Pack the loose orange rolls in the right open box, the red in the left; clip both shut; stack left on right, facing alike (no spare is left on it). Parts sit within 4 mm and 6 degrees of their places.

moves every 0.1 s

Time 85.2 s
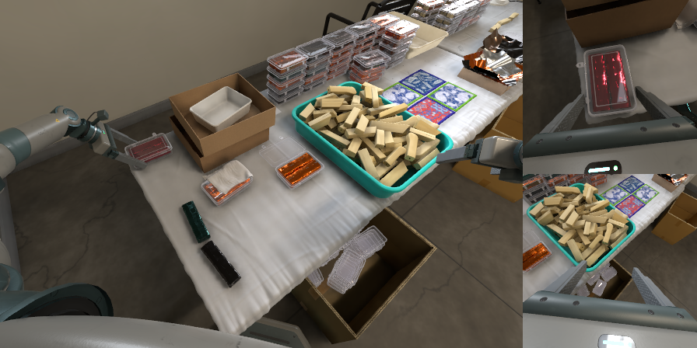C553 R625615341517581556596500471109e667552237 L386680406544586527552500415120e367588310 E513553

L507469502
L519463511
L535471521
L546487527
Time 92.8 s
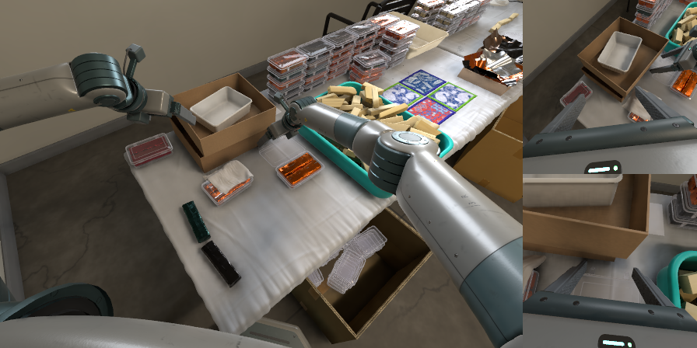C553 R513675422469585543582501558109e568588319 L440615382509581558599500484119e358565306 E513553

R500514500
R501507498
hold
R501499498500500500497
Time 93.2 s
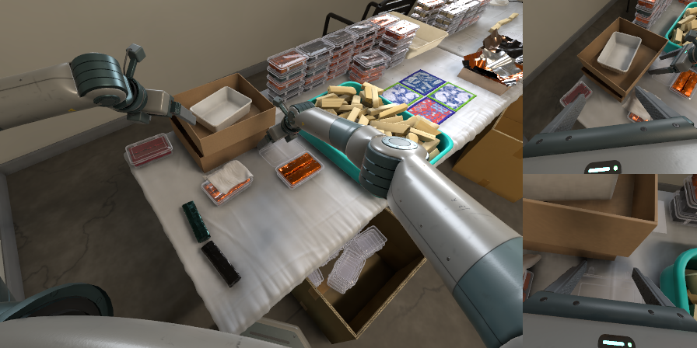C553 R513678422470585543582500557109e564591318 L440615382509581558599500484119e357565306 E513553

hold
R501498497500500500497
R501498497
R501498497500500500497
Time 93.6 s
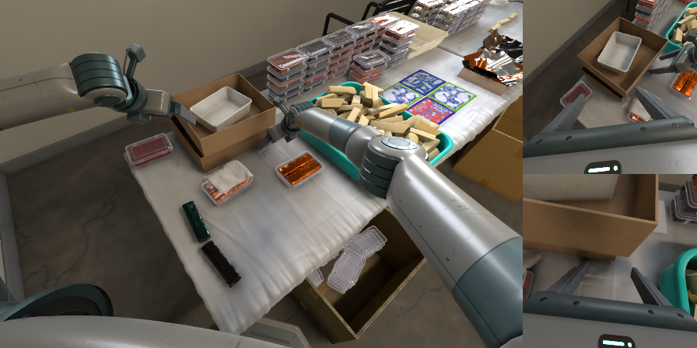C553 R513678422470585543582500557099e564591318 L440615382509581558599500484119e357565306 E513553

hold
R501498498500500500497
hold
hold
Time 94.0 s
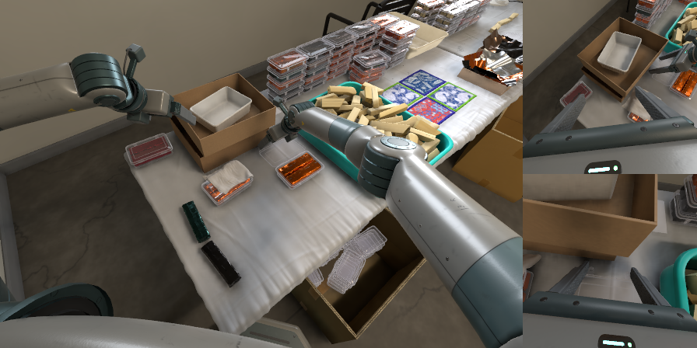C553 R513678422470585543582500557099e563591318 L440615382509581558599500484119e357565306 E513553

R501498497501500500496
R501498497501500500509
hold
hold
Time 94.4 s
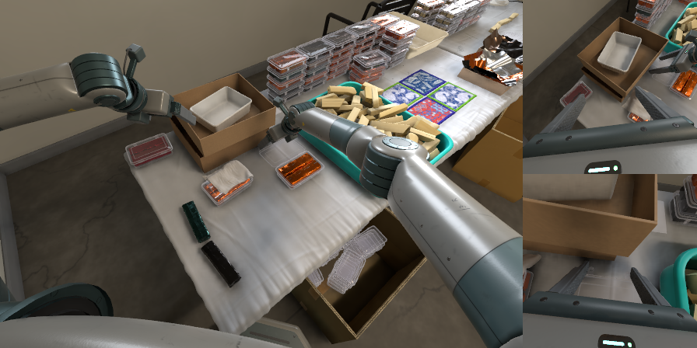C553 R513678422469585544582500557099e564591318 L440615382509581558599500484119e357565306 E513553

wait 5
R501497497
hold
hold
hold
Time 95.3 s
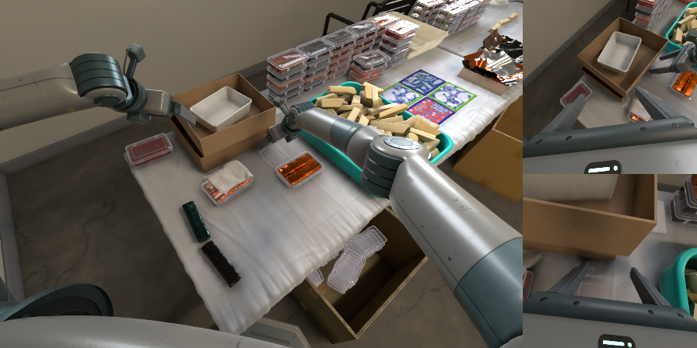C553 R513678422469585544582500557099e565591318 L440615382509581558599500484119e357565306 E513553

hold
R501486497
R502473496
R504458493
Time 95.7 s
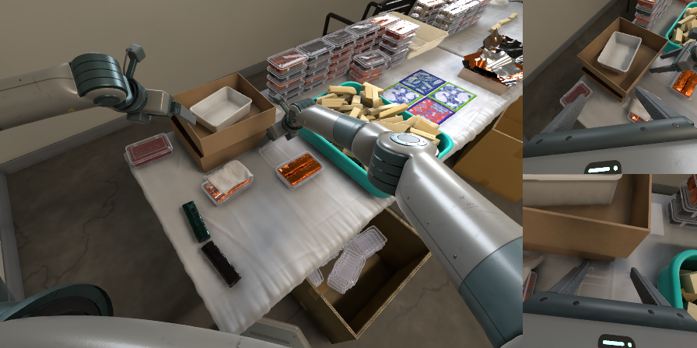C553 R513674422470585544582500557099e568589319 L440615382509581558599500484119e358565306 E513553

R507450488
R512446482
R516447475
R521451469499499500500
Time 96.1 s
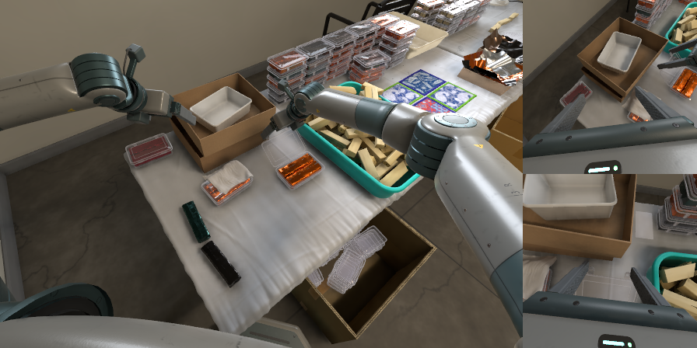C553 R516658417470585544582500557099e582579320 L440615382509581558599500484119e357565306 E513553

R525457463
R529464458
R531472454
R533481451
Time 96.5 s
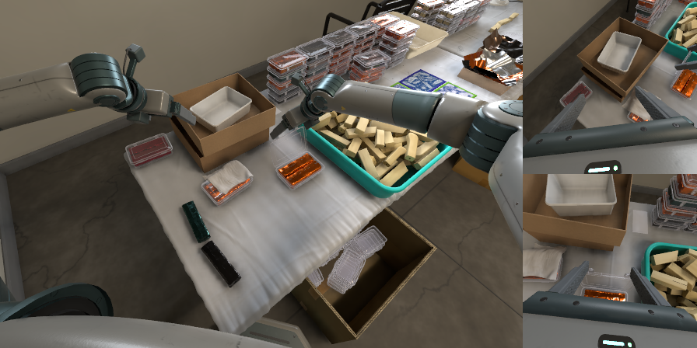C553 R524647405470585544582500557099e601570317 L439615382509581558599500484119e357565306 E513553

R534490450
R535501450
R534510450e544502474
R533520452e538509474
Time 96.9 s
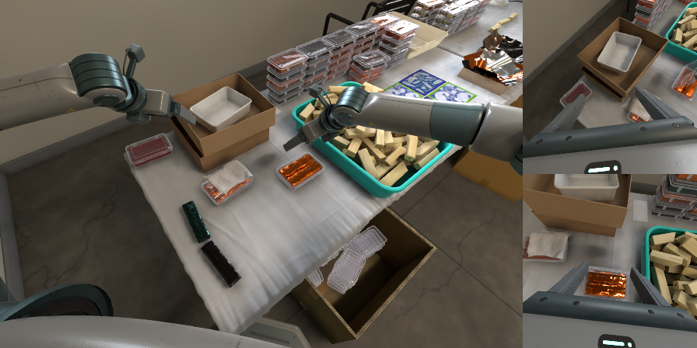C553 R535648390470585544582500557099e617569309 L439615382509581558599500484119e357565306 E513553

R530528455e534512474
R527537461
R523543466
R518544474
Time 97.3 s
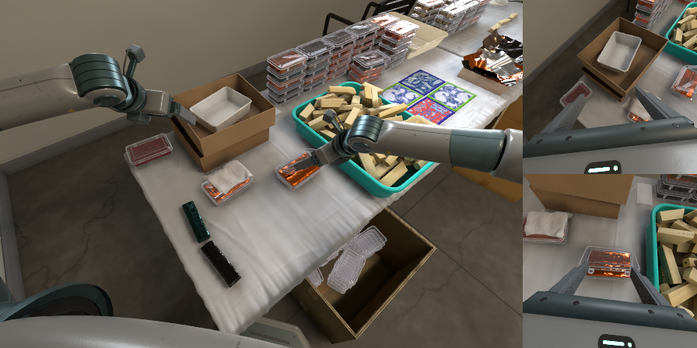C553 R543659379469585543582500557099e627574301 L439615382509581558599500484119e357565306 E513553

R513542480
R509538487
R506533491e497519495
R504523494
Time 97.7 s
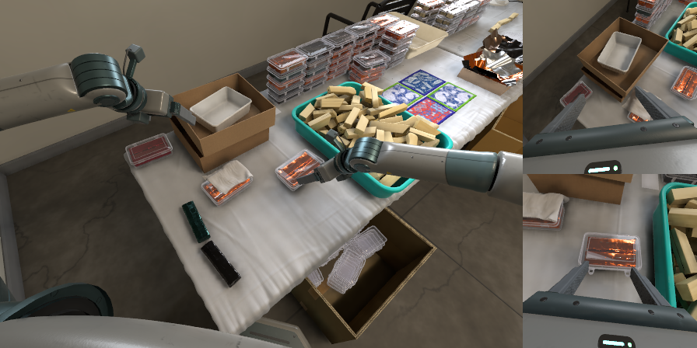C553 R545671375469585543582501557099e629582297 L439615382509581558599500484119e357565306 E513553

R502513496
hold
hold
hold
hold
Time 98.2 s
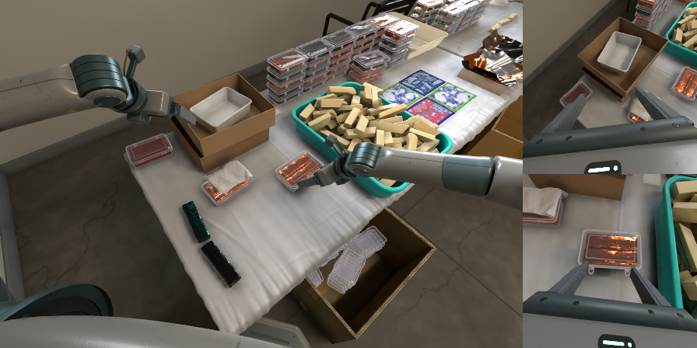C553 R546674374469585543582501557099e628583296 L439616382509581558599500484119e357565306 E513553

hold
hold
R500499500
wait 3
R500499500501500499520
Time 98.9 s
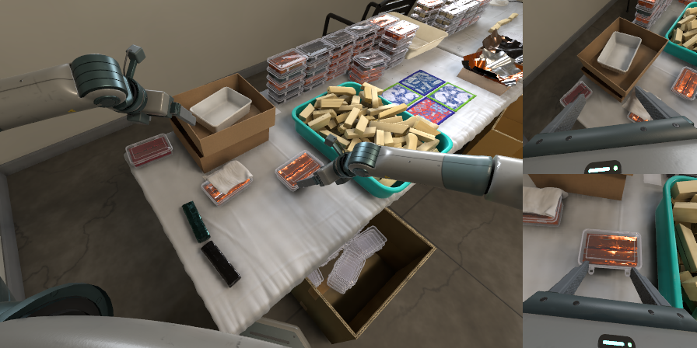C553 R546674374469585543582501558099e628583297 L439616382509581558599500484119e357565306 E513553

hold
hold
hold
R501496498500501500500
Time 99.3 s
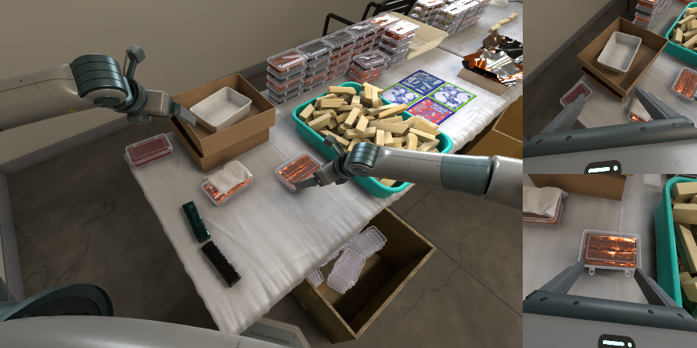C553 R546674375470585543582500558119e628584297 L439616382509581558599500484119e357565306 E513553

R500489499
R498484501500507500500
R494482503500517500500
R491486505501527500500
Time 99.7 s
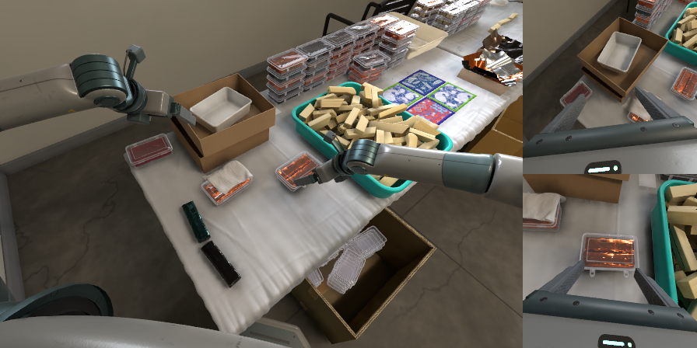C553 R545670375473585545585500552119e627583297 L439616382509581558599500484119e357565306 E513553

R488490507501535500500e472523512
R488494508501538500500e464524516
R487495508501540500500e458523519
R488497506500540500500
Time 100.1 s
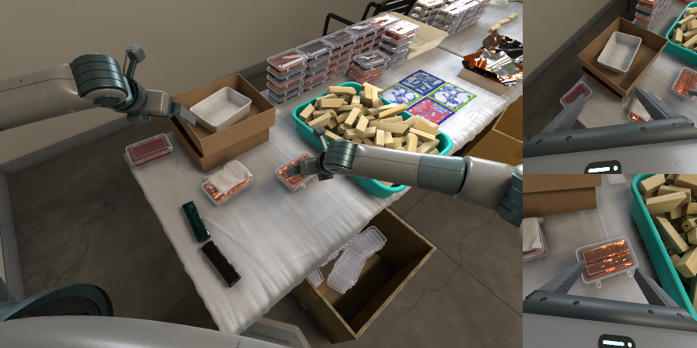C553 R541668377491585552598499518119e619590301 L439616382509581558599500484119e357565306 E513553

R488497505500540500500
R488498504500540500500
R488498504501540500500
R487498503501540500500
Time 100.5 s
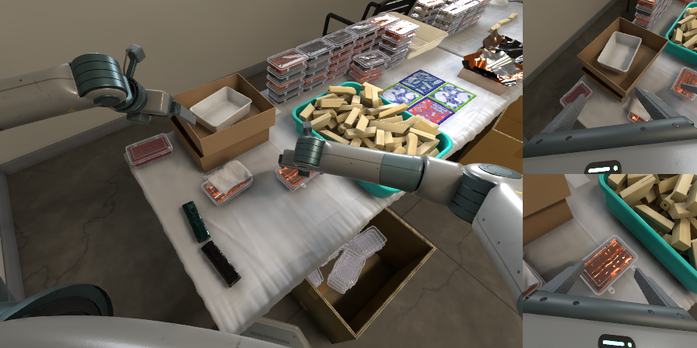C553 R537667380513585551597500475119e603597307 L439615382509581558599500484119e357565306 E513553

R487498502500539500500e439511517
R486498501500539500500e439496522
R486498501500539500500e439483524
R487497501500536500500e444479522
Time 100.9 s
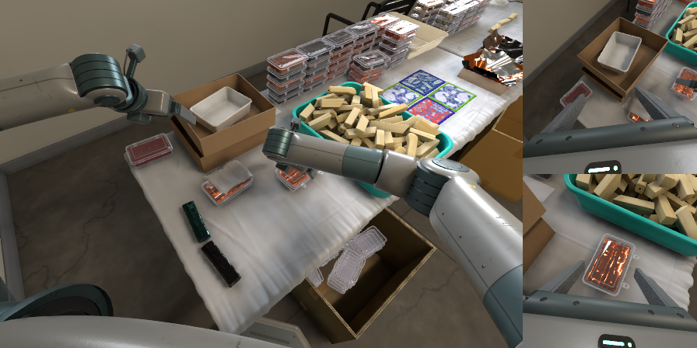C553 R533667380533585540578500438119e585598313 L440615382509581558599500484119e357565306 E513553

R490497500500530500500e453480518
R493497499500521500500e466485512
R496497499501512500500e479490507
hold
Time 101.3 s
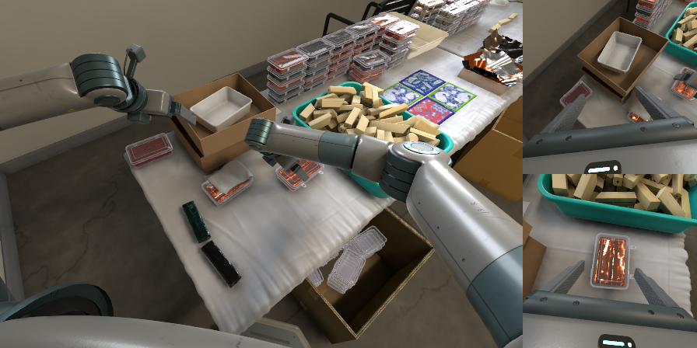C553 R530667381542585530558500419119e574592317 L440615382509581558599500484119e358565306 E513553

hold
hold
hold
R502510496499496501500
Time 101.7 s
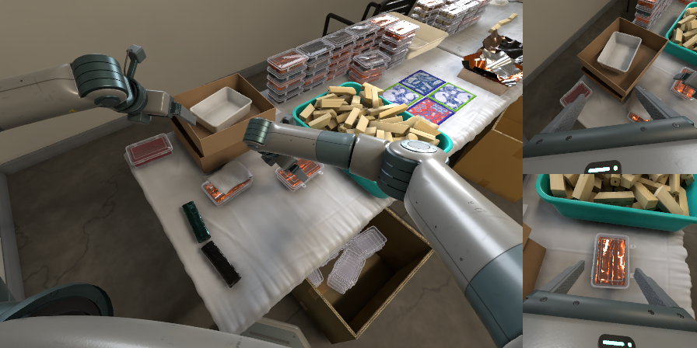C553 R530667381543585530557500418119e573592317 L440616382509581558599500484119e358565306 E513553

R502521494499493501500
R503529493499493501500
R502529495
R501521497
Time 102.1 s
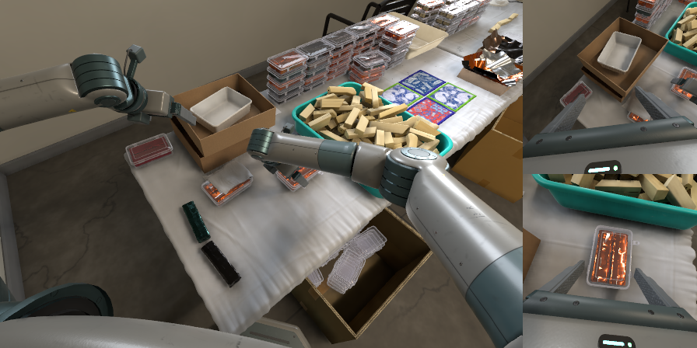C553 R531675380540586532562499422119e574595316 L440616382509581558599500484119e357565306 E513553

R501513498500499500495
hold
R501502499
R501500499501500501495
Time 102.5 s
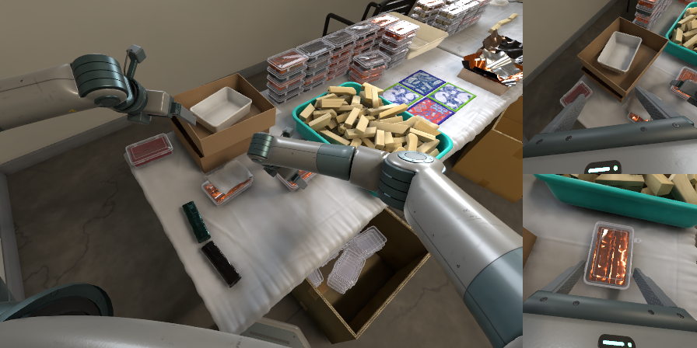C553 R531677379540586532563499422110e574597315 L440616382509581558599500484119e358565306 E513553

hold
R501499499501500501495
hold
R500499499500500500495
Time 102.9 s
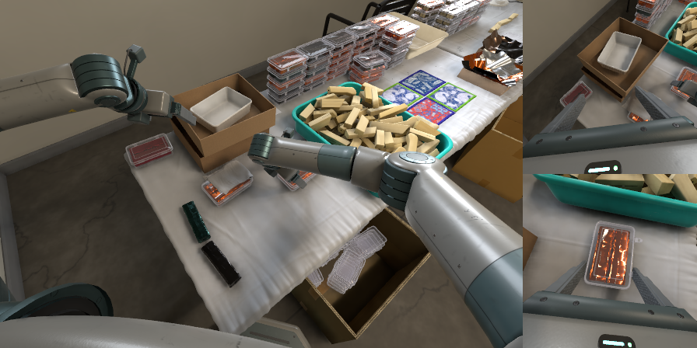C553 R531678379540586532563500422106e574597315 L440616382509581558599500484119e358565306 E513553

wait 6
R501500499
R501501499
R501502499
R501503499
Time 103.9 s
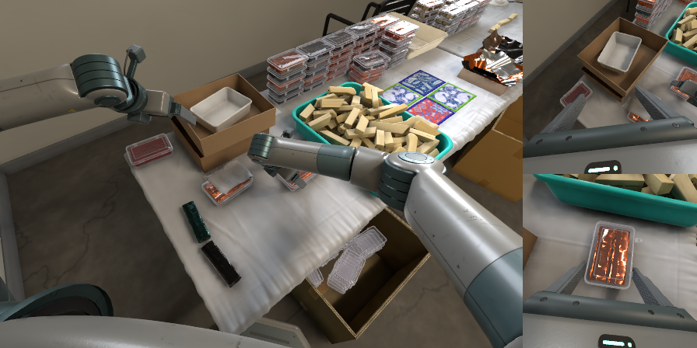C553 R531678380540586532562500422106e574597315 L440616382509581558599500484119e357565306 E513553

R501504499
hold
R501505499
R501506499
R501507499
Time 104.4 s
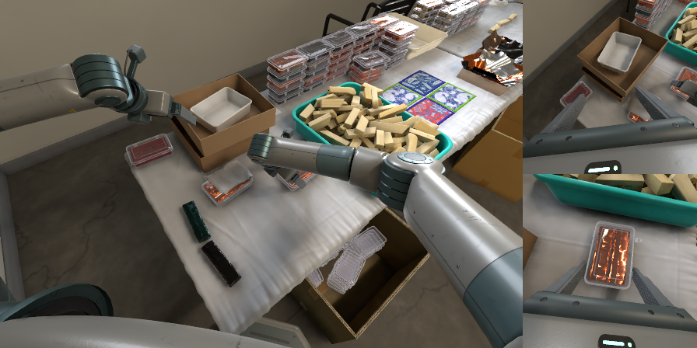C553 R531678380540586532562500422106e574597315 L440616383509581558599500484119e358565307 E513553

hold
hold
R501507499500500501513
hold
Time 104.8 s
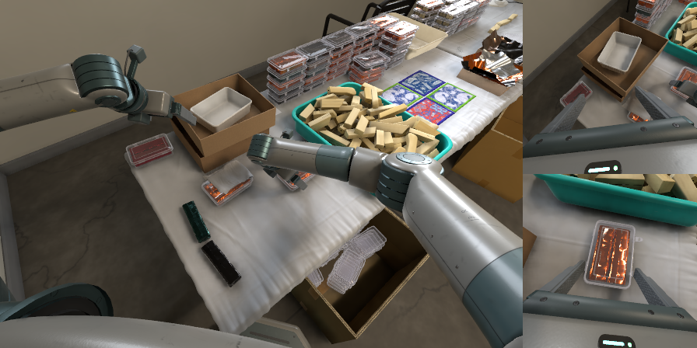C553 R531679380540586532562500422119e573598315 L440616383509581558599500484119e358565307 E513553

hold
R501498499
R501494499500499500500
R505479502
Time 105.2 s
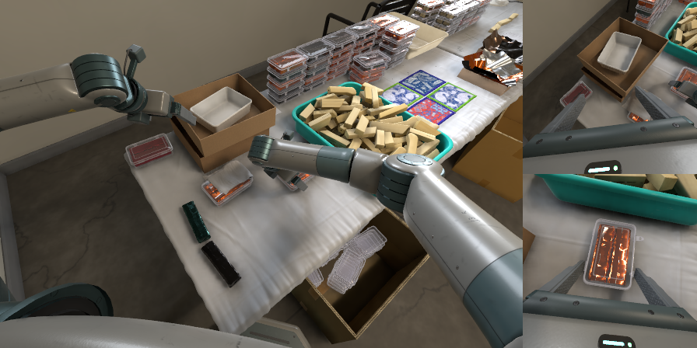C553 R531679379540586532563500422119e574598315 L440616382509581558599500484119e357565306 E513553

R511465507
R525467519500500500500
R538479529
R545495534
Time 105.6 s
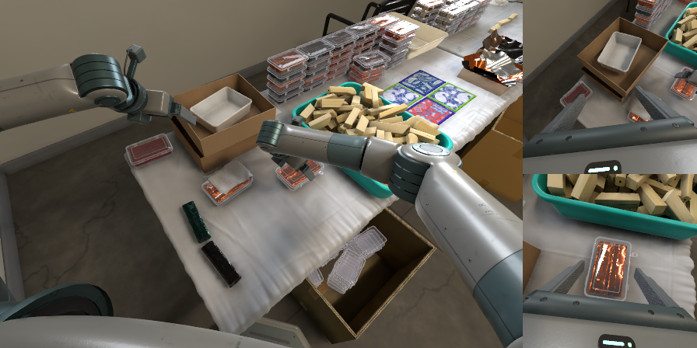C553 R538671385540586532563500422119e579593316 L440616382509581558599500484119e358565306 E513553

R542506532
R530515522
R517520512
R507517504
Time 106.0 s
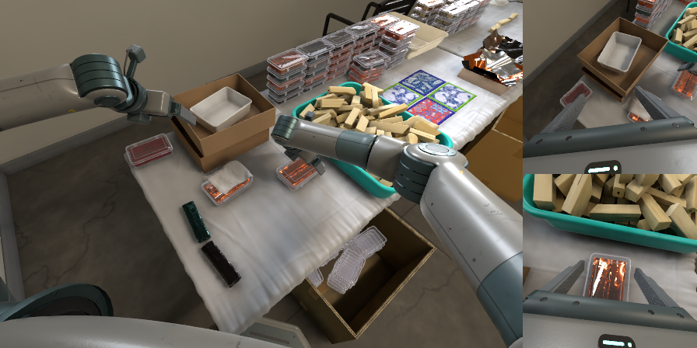C553 R547675393540586531563499422119e581593316 L440616382509581558599500484119e357565306 E513553

hold
hold
R501501499501500500495
hold
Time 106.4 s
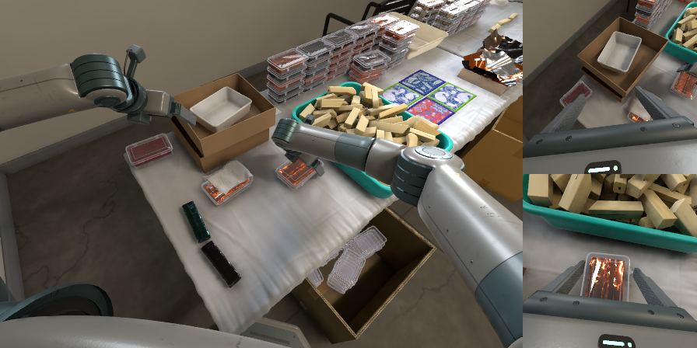C553 R547677393540586532563500422115e580594315 L440616382509581558599500484119e357565306 E513553

R500499499500500500495
hold
R500499499500500500495
hold
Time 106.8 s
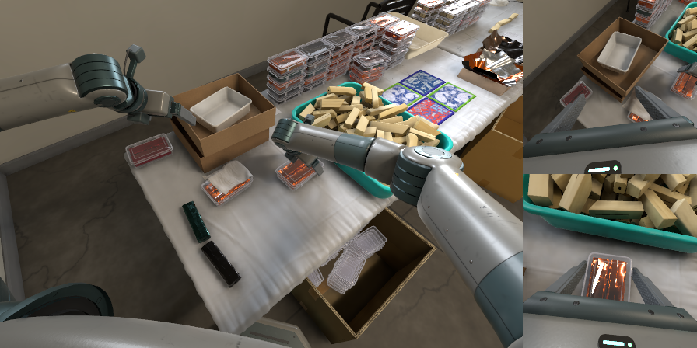C553 R547677393540586532563499422106e580594315 L440616382509581558599500484119e357565306 E513553

R501499499501500500495
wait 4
R501500499
R501501499
R501502499
R501503499
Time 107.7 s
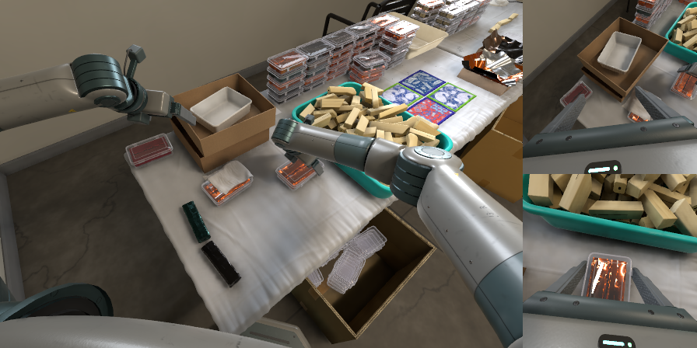C553 R547677393540586532563499422106e580594315 L440616382509581558599500484119e357565306 E513553

R501504499
hold
R501505499500500501500
R501506498
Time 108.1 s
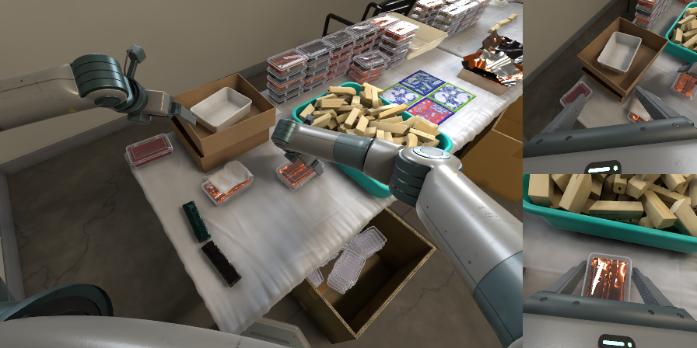C553 R547677393541586532563499422106e579594316 L440616383509581558599500484119e358565307 E513553

R501507498
R501508498
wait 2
R501508498500500501514
hold
R501507499
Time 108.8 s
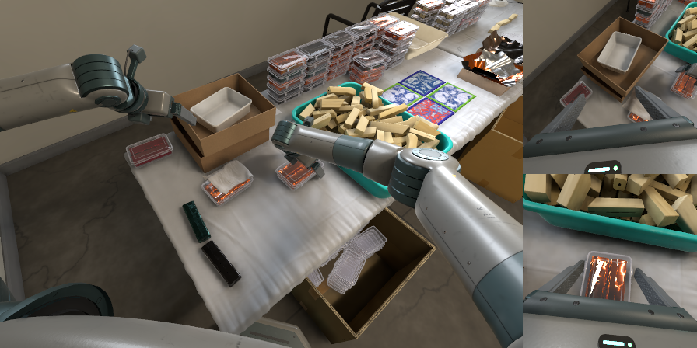C553 R548680393541586532563499422120e579595315 L440616383509581558599500484119e358565306 E513553

hold
hold
hold
hold
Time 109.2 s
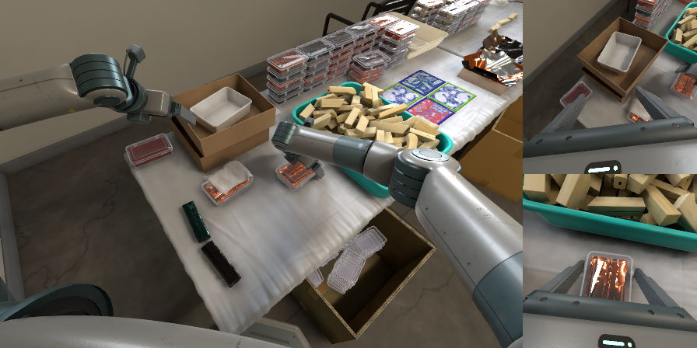C553 R547680393540586532563500422120e579595315 L440616382509581558599500484119e357565306 E513553

hold
hold
hold
R501480498 L496503501499494500500
R502461497 L491508504498488500500
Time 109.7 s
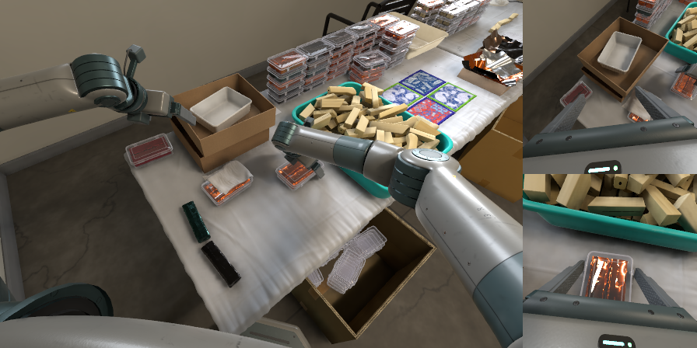C553 R547679393540586532563500422120e579595315 L439616382508581558599500485119e358565306 E513553

R511443492501497500500 L483515509496479500500
R521437485501495500500 L476521513495471500500
R532435479501492499500 L471526515494465499500
R540436474501490499500e566462490 L469528515493462499500
